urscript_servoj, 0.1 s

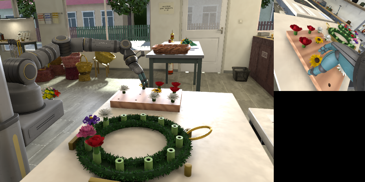R joints 7 72 -78 72 31 66 99, 333 -462 30, 11 -29 -95, -93 -36 0, 69, tips 13 -2 104, 18 80 106, 4 80 105. Torso joints 522. Base. Camera -664 -597 317, 94 16 -31, 16 -99 -3
servoj([0.1225, 1.2598, -1.3529, 1.2651, 0.5387, 1.1588, 1.7270])
rq_move(36)
set_thumb([0.013, -0.002, 0.104])
set_index([0.018, 0.080, 0.106])
set_middle([0.004, 0.080, 0.105])
set_torso([0.522])
set_base([0.000, 0.000, 0.0000])

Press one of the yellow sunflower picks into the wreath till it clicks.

servoj([0.1196, 1.2585, -1.3531, 1.2737, 0.5387, 1.1540, 1.7246])
rq_move(37)
set_middle([0.004, 0.081, 0.105])
